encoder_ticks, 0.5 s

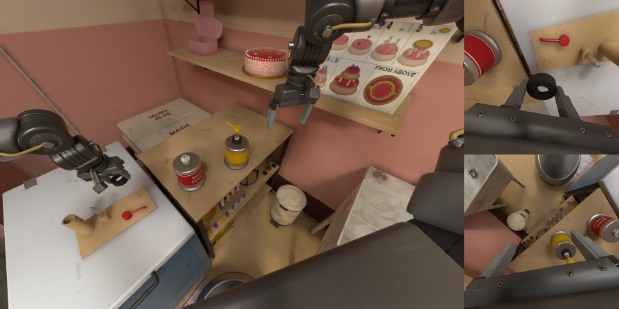R joints 139 38 -126 110 -75 33 154, 481 -314 414, 0 0 -100, 0 100 0, 110. L joints 101 40 -110 104 -69 -10 155, 577 295 217, 29 1 -96, -3 100 0, 53. Torso joints 881. Camera 127 -22 708, 66 -20 -72, -29 -96 0
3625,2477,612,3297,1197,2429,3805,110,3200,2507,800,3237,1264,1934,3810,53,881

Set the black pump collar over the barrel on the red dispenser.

3625,2478,612,3296,1197,2429,3804,110,3184,2278,827,3062,1221,1964,3967,45,881
